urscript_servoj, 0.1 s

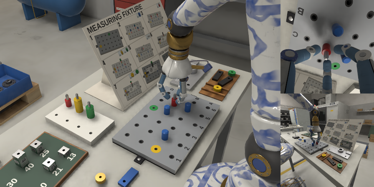R joints 21 14 -13 118 4 49 -120, 379 -204 60, -1 0 -100, 11 99 0, 30, tips 0 -23 146, 20 12 146, -20 11 147. Torso joints 471. Base. Camera 85 442 593, 45 -67 -60, -83 -55 -1
servoj([0.3581, 0.2415, -0.2349, 2.0621, 0.0687, 0.8526, -2.0903])
rq_move(201)
set_thumb([0.000, -0.023, 0.146])
set_index([0.020, 0.012, 0.146])
set_middle([-0.020, 0.011, 0.147])
set_torso([0.471])
set_base([0.000, 0.000, 0.0000])

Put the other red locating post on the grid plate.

servoj([0.3372, 0.1679, -0.2333, 1.9998, 0.0523, 0.9853, -2.0289])
set_base([0.000, 0.000, -0.0002])
